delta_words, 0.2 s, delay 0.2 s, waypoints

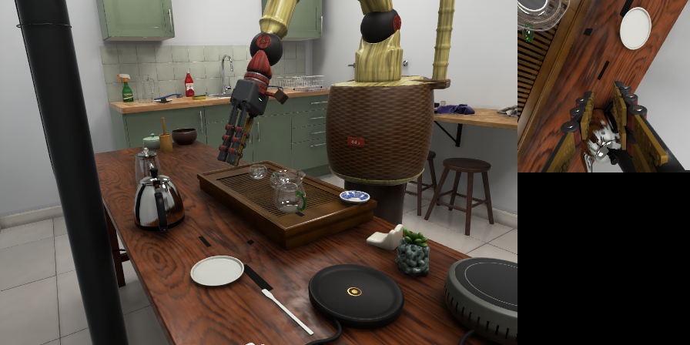R -72 204 816, -34 88 -33, -38 -45 -81, 27. Base. Camera 1144, -1 29 96, 100 4 0

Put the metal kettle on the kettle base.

R left 65 down 33 tipaway 7 ccw 14 tipleft 22 B500500500
